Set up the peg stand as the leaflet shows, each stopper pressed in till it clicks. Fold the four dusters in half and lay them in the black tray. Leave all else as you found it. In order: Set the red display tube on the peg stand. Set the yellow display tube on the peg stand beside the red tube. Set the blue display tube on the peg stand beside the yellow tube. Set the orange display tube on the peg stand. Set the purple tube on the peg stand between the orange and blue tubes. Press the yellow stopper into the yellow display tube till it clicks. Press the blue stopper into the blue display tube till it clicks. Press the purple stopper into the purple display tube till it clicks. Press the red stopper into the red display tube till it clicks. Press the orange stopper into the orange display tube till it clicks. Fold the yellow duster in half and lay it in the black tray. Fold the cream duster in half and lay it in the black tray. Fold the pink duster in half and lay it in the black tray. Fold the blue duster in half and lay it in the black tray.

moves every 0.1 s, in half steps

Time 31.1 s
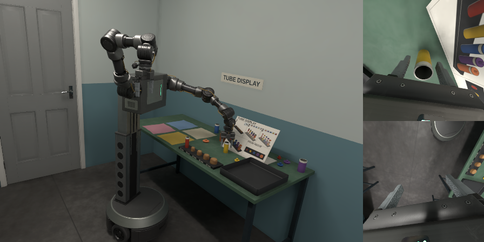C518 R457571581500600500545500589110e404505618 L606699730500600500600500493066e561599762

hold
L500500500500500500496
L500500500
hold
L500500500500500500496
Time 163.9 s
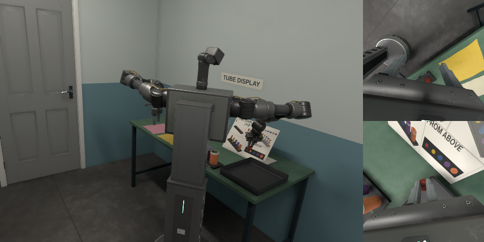C518 R638675684497589545600500507014e689585623 L461656723500600500524500597088e410567697

R406496555500492500500
R407496553500490500500
R407496553500490500500
R408494551500492500500
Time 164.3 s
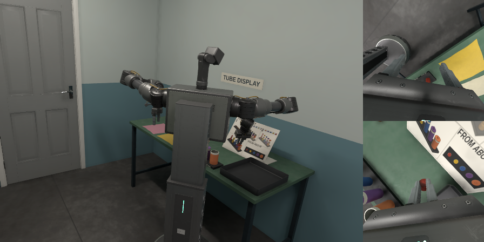C518 R620674695494589544599500513014e678584647 L461656723500600500524500597088e410567697

R404494549502492501500e421492597
R404496545504494502500e422492591
R403496542506494502500
R402494538506496500500
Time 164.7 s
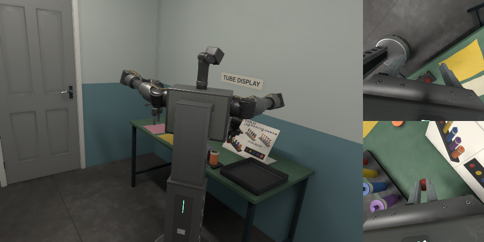C518 R601673704492589546598500518014e662583665 L461656723500600500524500597088e410567697

R401494535506496500500
R401494535508496501500
R399496536507496503500
R399494536507496503500e408500551
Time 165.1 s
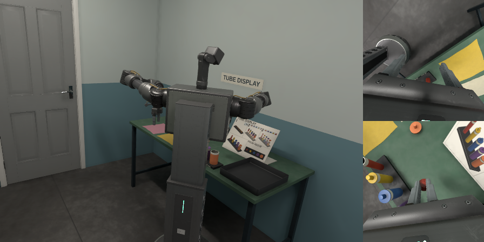C518 R581673711490586549598500520014e645584678 L461656723500600500524500597088e410567697

R399494536508496501500
R401494535508496501500
R399494536
R401494537506496502500
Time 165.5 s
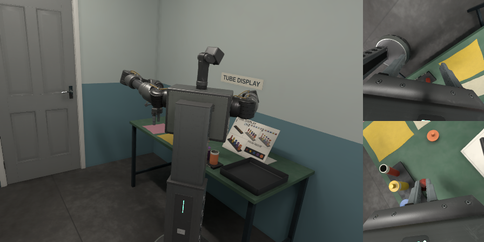C518 R562672718488584553597500523014e626584686 L461656723500600500524500597088e410567697

R401494535508496501500
R402496533508496501500e409506517
R407494533507498503500
R414494532507498503500
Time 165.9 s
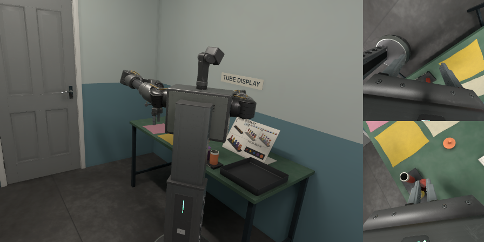C518 R542671725486581556597500525014e608586689 L461656723500600500524500597088e410567697

R422496526506496502500
R430496523506496500500
R444500520
R457506515504498502500
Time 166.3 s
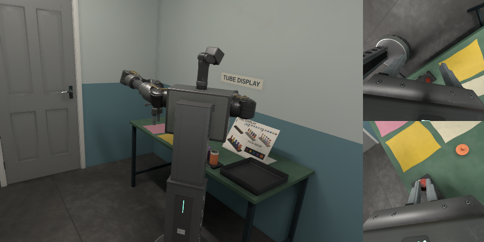C518 R528670730484579559596500527014e596588689 L461656723500600500524500597088e410567697

R473516508
R488524504
R497524501
R502520501
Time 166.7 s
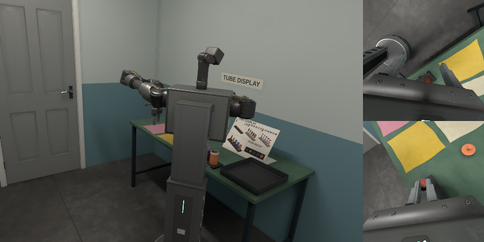C518 R525674732483579559596500527014e593591689 L461656723500600500524500597088e410567697

hold
R500504500
hold
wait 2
R501502498
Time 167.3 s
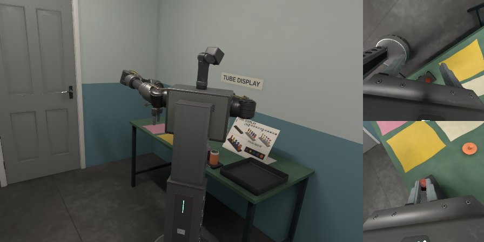C518 R525676732483579559596500527014e593592689 L461656723500600500524500597088e410567697

R502504496
R502508496
R503508497
R503510497
